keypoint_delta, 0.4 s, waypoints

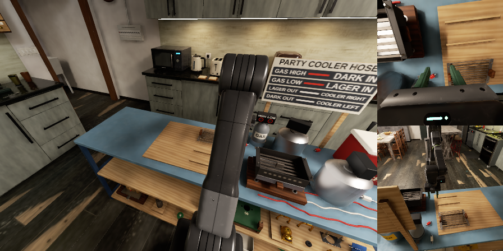R 286 509 629, 0 100 -1, -94 0 35, 50. Base. Camera 1517, 0 58 81, 100 0 0

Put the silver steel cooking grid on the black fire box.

R394520605501500502501499501 B500500500
